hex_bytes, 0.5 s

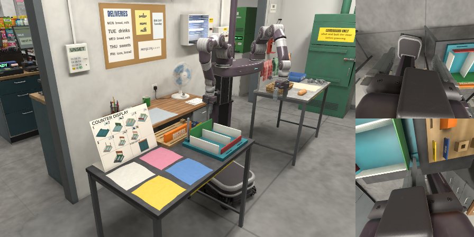R 224 662 1768, -1 100 0, -76 0 65, 11. L 698 539 1697, 0 100 0, -83 0 -56, 94. Base. Camera 832, 0 37 93, 100 1 0

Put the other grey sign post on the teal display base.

7FE7FE837800800800FEE800800800800800800000800800800
